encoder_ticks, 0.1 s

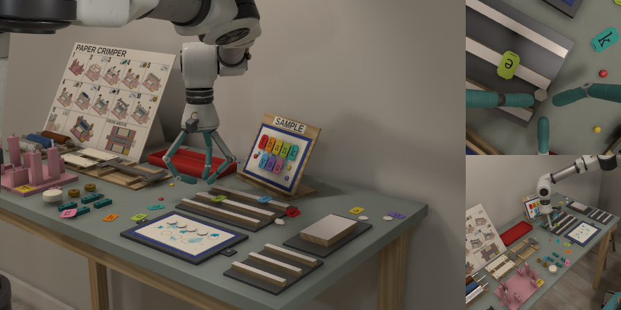R joints 84 -7 -120 41 -73 68 134, 604 124 11, 0 -3 -100, -4 100 -3, 27, tips 0 -20 166, 17 10 166, -17 10 166. Torso joints 453. Base. Camera -344 -830 510, 71 64 -29, 67 -74 0
3007,1971,684,2517,1223,2820,3574,27,0,-20,166,17,10,166,-17,10,166,453,0,0,2048

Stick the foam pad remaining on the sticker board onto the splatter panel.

3009,1966,680,2515,1220,2824,3582,31,0,-22,167,19,11,167,-19,11,167,453,0,0,2048
